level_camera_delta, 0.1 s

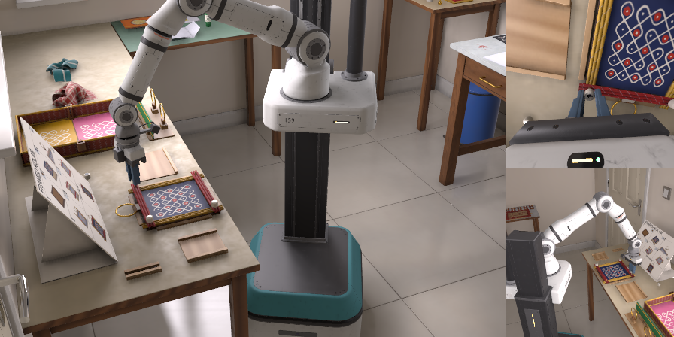R -378 985 1584, 1 100 1, 59 0 -81, 19. Base. Camera 1037, -1 52 86, 100 2 0

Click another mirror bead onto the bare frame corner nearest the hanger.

R499510500500500500481
